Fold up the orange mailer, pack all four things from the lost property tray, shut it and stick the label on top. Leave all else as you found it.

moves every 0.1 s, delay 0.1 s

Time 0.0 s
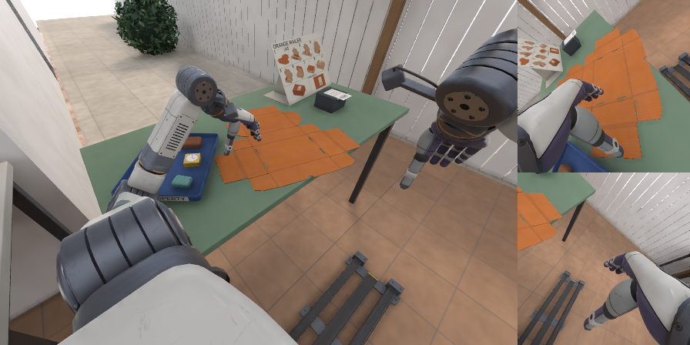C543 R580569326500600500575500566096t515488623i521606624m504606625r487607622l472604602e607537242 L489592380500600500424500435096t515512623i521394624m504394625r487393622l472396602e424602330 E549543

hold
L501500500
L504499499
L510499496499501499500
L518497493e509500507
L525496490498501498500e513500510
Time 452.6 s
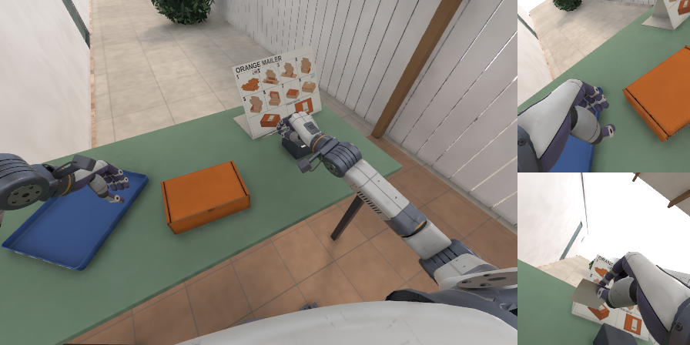C550 R514606380450562560471423557000t515542623i516554624m506544567r490542559l479540554e598618279 L410614328525597503523497403031t515477624i521430625m504430625r487429621l473427609e362565231 E487550

R455501473502501501500
R455501472
R455501472501501500500
R455501472501502501500
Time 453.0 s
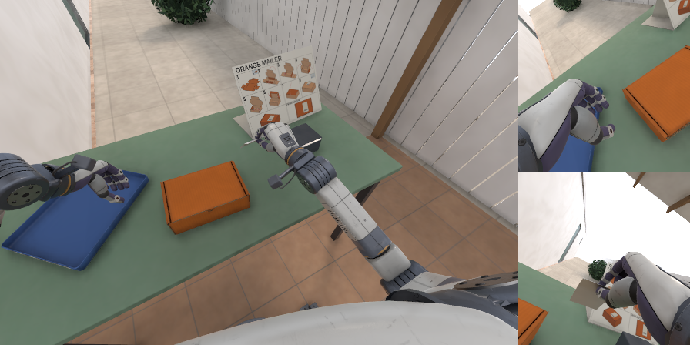C550 R497606369450561562473421555000t515542623i516554624m506544567r490542559l479540554e580630272 L410614328525597503523497403031t515477624i521430625m504430625r487429621l473427609e362565231 E487550

R455502472502502501500
R455501472
R455501472502501500500
R455501472502501501500
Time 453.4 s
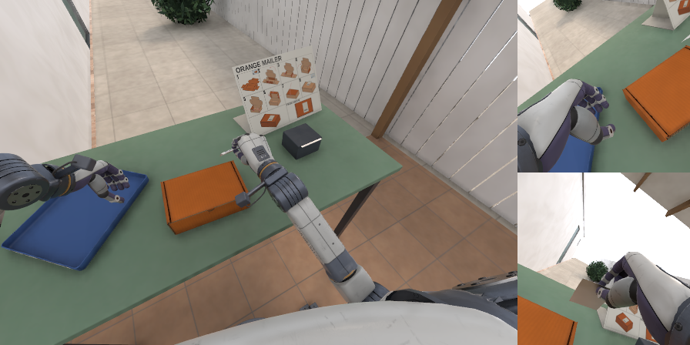C550 R482606360451559564475420554000t515542623i516554624m506544567r490542559l479540554e565635264 L410614328525597503523497403031t515477624i521430625m504430625r487429621l473427609e362565231 E487550

R455502472e455502470
R455501472501501501500e465499478
R457501474501502501500e474498485
R471501482e484499492
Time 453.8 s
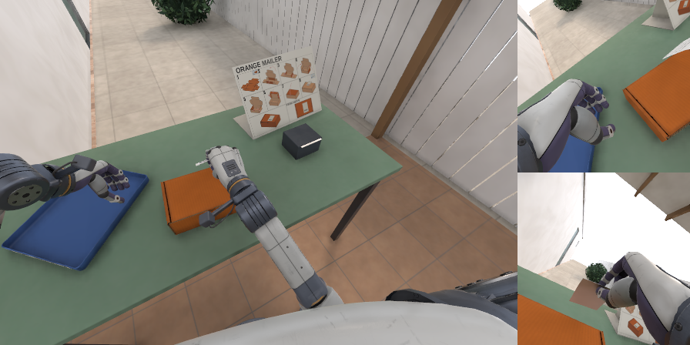C550 R463607348452557566477419553000t515542623i516554624m506544567r490542559l479540554e545636252 L410614328525597503523497403031t515477624i521430625m504430625r487429621l473427609e362565231 E487550

R486500491501500500500e493500497
hold
hold
R501500501
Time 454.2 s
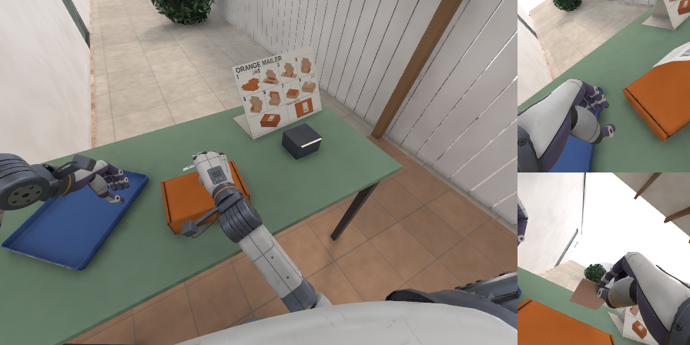C550 R459607346452557567477418553000t515542623i516554624m506544567r490542559l479540554e543636251 L410614328525597503523497403031t515477624i521430625m504430625r487429621l473427609e362565231 E487550

hold
R500502500t501503499
R500510500e504500497
R500520499501500501500e508501494
